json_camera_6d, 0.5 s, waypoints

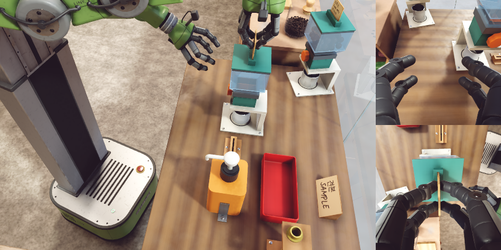R 168 -213 797, 1 58 81, -99 -12 10, 0, tips 19 -5 146, 18 8 147, -18 8 146, -18 -6 146. L 71 -222 1027, 78 51 35, -22 76 -61, 70, tips 18 43 146, 18 -43 146, -18 -43 147, -18 43 146. Base. Camera 817, 0 -61 -79
{"right": {"position": [0.168, -0.213, 0.797], "rotation": [-0.160, 0.803, -0.575, -0.987, -0.123, 0.102], "gripper": 0.000, "thumb": [0.019, -0.005, 0.146], "index": [0.018, 0.008, 0.147], "middle": [-0.018, 0.008, 0.146], "ring": [-0.018, -0.006, 0.146]}, "left": {"position": [0.071, -0.222, 1.027], "rotation": [0.579, -0.403, -0.709, -0.222, 0.759, -0.612], "gripper": 0.070, "thumb": [0.018, 0.043, 0.146], "index": [0.018, -0.043, 0.146], "middle": [-0.018, -0.043, 0.147], "ring": [-0.018, 0.043, 0.146]}, "base": [0.000, 0.000, 0.000]}

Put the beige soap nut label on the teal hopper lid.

{"right": {"position": [0.168, -0.206, 0.804], "rotation": [-0.160, 0.803, -0.575, -0.987, -0.123, 0.102], "gripper": 0.000, "thumb": [0.019, -0.001, 0.145], "index": [0.018, 0.002, 0.145], "middle": [-0.018, 0.003, 0.144], "ring": [-0.018, -0.001, 0.144]}, "left": {"position": [0.071, -0.222, 1.027], "rotation": [0.579, -0.402, -0.709, -0.219, 0.761, -0.610], "gripper": 0.070, "thumb": [0.018, 0.043, 0.146], "index": [0.018, -0.043, 0.146], "middle": [-0.018, -0.043, 0.147], "ring": [-0.018, 0.043, 0.146]}, "base": [0.000, -0.001, 0.000]}
